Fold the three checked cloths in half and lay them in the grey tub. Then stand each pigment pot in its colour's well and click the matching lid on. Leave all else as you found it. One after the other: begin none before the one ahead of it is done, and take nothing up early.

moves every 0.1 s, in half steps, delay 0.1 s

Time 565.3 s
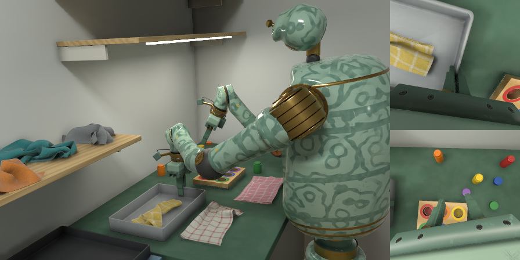C514 R504612641458588520521488597045e577613614 L481644580500600500543500590004e507594513

hold
hold
hold
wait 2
R501502497501496497500 L502490499
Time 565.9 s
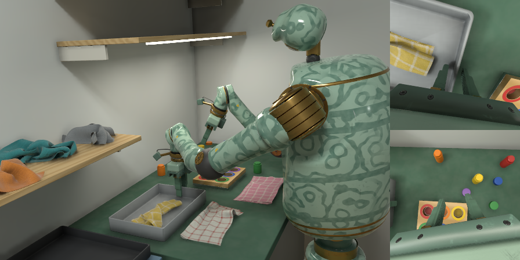C514 R504612641458588520521488597045e578613614 L481644580500600500543500590029e507593513

R502504495501492493500 L503478496
R501508488501486488500 L502464495
R502510481504480485500 L503454492
R498512474504476485500 L502454486500508500500
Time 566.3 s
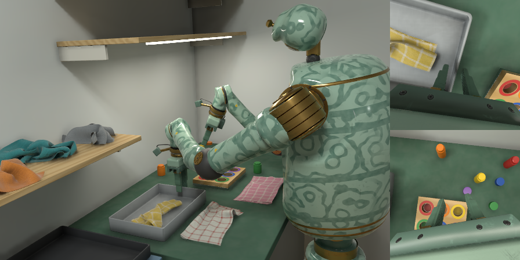C514 R504614640462591518513486598045e578612617 L481638579500600500543500590029e507593512

R495512467502476486500 L501462475500516500500
R490512458502476486500 L498474465500524500500
R486510451503476487500 L495484460497528499500
R486510446501476488500 L494488456497532499500
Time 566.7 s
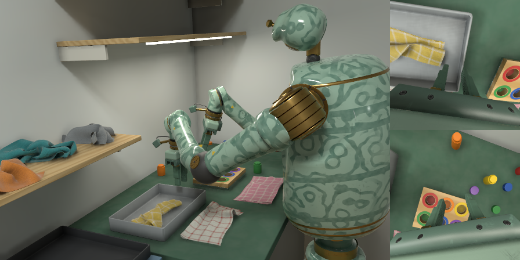C514 R502617632470594514492483598045e577609620 L481631573500600501555499583029e504594508

R486510445501476488500 L494490452499532498500e470500450
R484510445501476488500 L494492452499532498500e463492445
R483510444502476490500 L494492452499532498500e464488446
R484510445502476490500 L494492452499532498500e469486446
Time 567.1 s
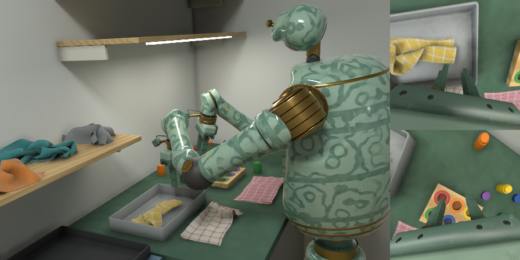C514 R498619620476597510473484595045e572607620 L479629564500600501574500568029e498595498

R485508447501476488500 L494492452497532499500e473486446
R486508445501476488500 L494492452498532501500e479490450
R486510445501476488500 L494492452500534500500e482490451
R485508447502476490500 L492494453499532498500e482488451
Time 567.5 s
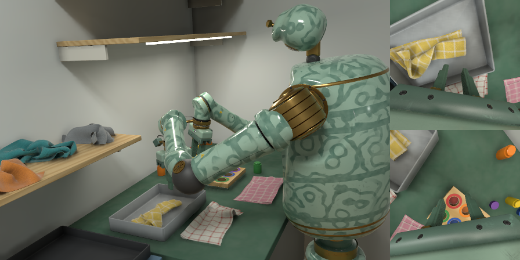C514 R495622607483598507455486588045e566604617 L477627553499600500588501548029e492592487

R485508447500476491500 L493494454499532498503
R483506448498478492500 L491496455499532498500
R483504448499478494500 L488496459499532498504
R483502448500478496500 L488498459500530500500
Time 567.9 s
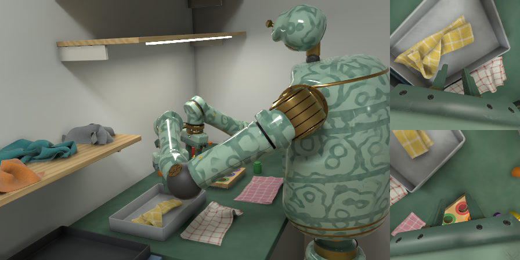C514 R491623596489599505439489578045e560601613 L475626543500600500597500524035e490591476

R484502450500480496500e477488476 L488500459500530500500e495492460
R484502450499480494500e474486475 L487500457498532501500
R482502451497480495500e476488470 L486498460500532500504
R482502451498478496500 L486500460499532498500
